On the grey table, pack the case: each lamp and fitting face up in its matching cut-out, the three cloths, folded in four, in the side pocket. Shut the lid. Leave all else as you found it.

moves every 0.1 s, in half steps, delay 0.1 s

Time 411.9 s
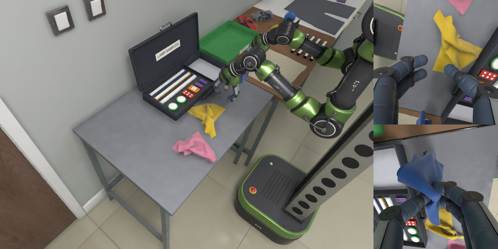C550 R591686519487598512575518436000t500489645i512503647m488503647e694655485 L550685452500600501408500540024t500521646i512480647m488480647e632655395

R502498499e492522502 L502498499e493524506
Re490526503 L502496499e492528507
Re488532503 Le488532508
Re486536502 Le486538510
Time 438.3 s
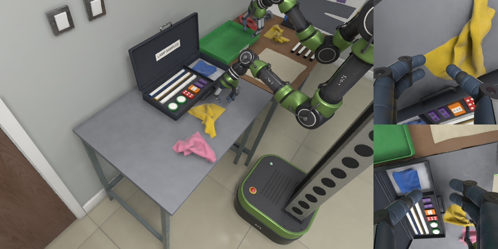C550 R590659545495600505570507429039t500471645i512528647m488528647e673651496 L555708470500600500406500465030t500524646i512477647m488477647e622655407

R590532465494504495500 L510544526502454499500
R592534465494504495500 L509544524501454498500
R591534463496504495500 L509544522501456498500
R588532466496504495500 L509542522501456498500
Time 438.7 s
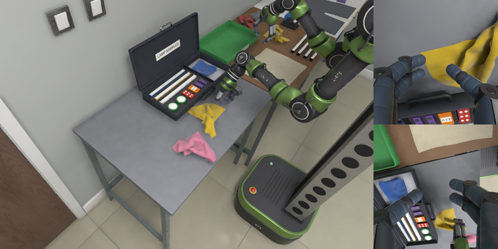C550 R606664539497600502568504427039t500471645i512528647m488528647e687655490 L557716475500600500419501441030t500524646i512477647m488477647e618654414

R580530468496504495500 L509540522502460499500
R565524475 L507532517500468500500
R546518480497502497500 L505522511500476500500
R528510488
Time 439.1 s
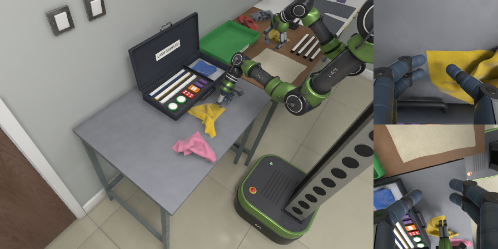C550 R619669534499600500567501425039t500471645i512528647m488528647e698655484 L558723478501600501435501424030t500524646i512477647m488477647e614652419

L502504501
R503500497500500500500
hold
hold
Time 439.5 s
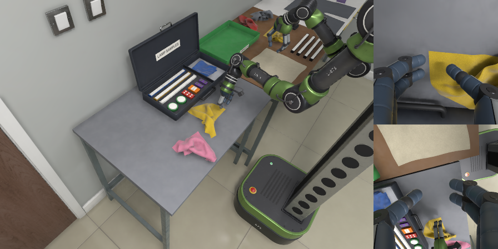C550 R621670533500600500566500425039t500471645i512528647m488528647e700655483 L558724479501600501438501422030t500524646i512477647m488477647e614652420

hold
L501502498
L499508498
L499518496502498499500
L499524496
L499528496
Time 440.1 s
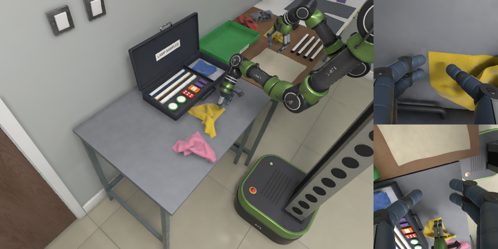C550 R621670533500600500566500425039t500471645i512528647m488528647e700655483 L558726479501600502438502422030t500524646i512477647m488477647e614652420

L499526498502500499500
L501522498
L501518498
L501512498
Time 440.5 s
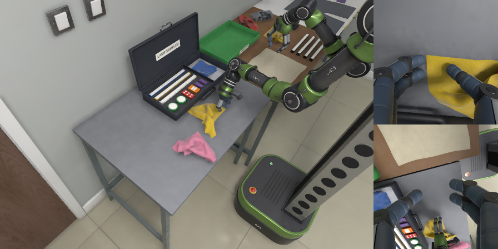C550 R621670533500600500566500425039t500471645i512528647m488528647e700655483 L558731479502600502438503421030t500524646i512477647m488477647e613652421

L500508500
hold
hold
L501504498
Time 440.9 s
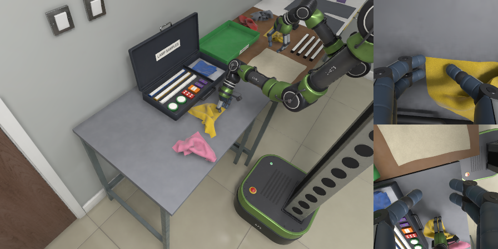C550 R621670533500600500566500425039t500471645i512528647m488528647e700655483 L558732479501600502438502421029t500523645i512477647m488477647e613651421

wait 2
L501504498501500498500t500496501i500505500m500505500
L501504498503500497500
Lt500496500i500505500m500505500
L503504497503500497500t500495500i500505500m500505500
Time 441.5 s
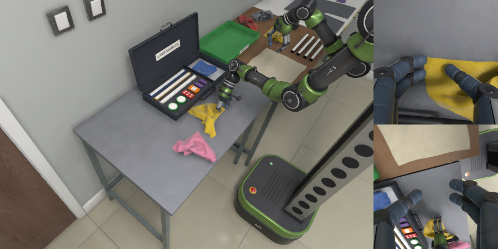C550 R621670533500600500566500425039t500471645i512528647m488528647e699655483 L557732479502600503438503421022t500520645i512481647m488481647e613652421

L504504499503500497500t500495500i500505500m500505500
L504504499505500496500i500505500m500505500
L503504497505502496500t500496501i500505500m500505500
L503504497505502496500t500497501i500505500m500505500
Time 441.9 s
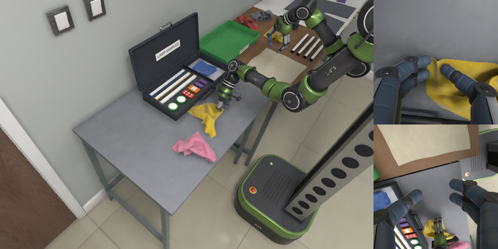C550 R621670533500600500566500425039t500471645i512528647m488528647e699655483 L558732479503600505438506421011t500514645i512486647m488486647e613652420

Lt500497501i500505500m500505500
Lt500496501i500506500m500505500
Lt500496501i500506500m500506500
Lt500496501i500506500m500506500
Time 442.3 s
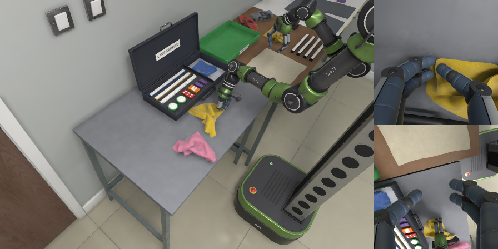C550 R621670533500600500566500425039t500471645i512528647m488528647e699655483 L558732479504600506438508422000t500508645i512492647m488492647e613652420

Lt500496501i500506500m500506500
Lt500499500i500504499m500504499
Lt500494497i500507497m500506497
Lt500490495i500510495m500510495
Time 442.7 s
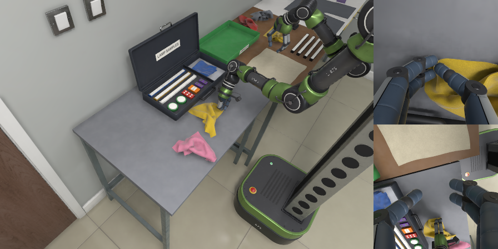C550 R621670533500600500566500425039t500471645i512528647m488528647e699655483 L558731479504600506438508422000t500507646i512494648m488494648e613652420

Lt500487494i500512495m500512495
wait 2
L503500497
L503494497i500511495
L503484497500502500500
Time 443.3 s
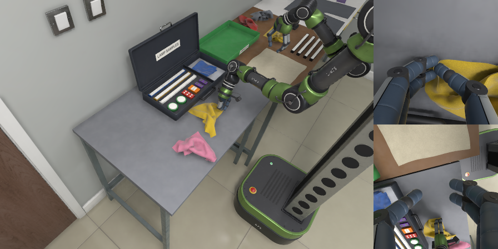C550 R621670533500600500566500425039t500471645i512528647m488528647e699655483 L558731479505600506438508422000t500506646i512495648m488495647e613652420

L503472497500504500500
L505464496
L506462498500504500500
L506462498500504500500
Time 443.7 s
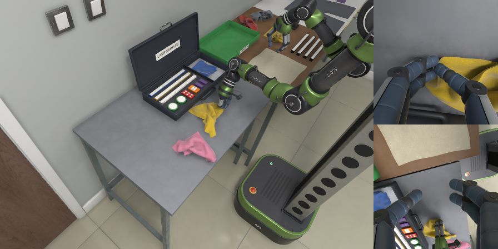C550 R621670533500600500566500425039t500471645i512528647m488528647e700655483 L558726478505600506436508423000t500506646i512495648m488495648e614653418

L504464499500506500500
L502470499
L502480499
L502488499
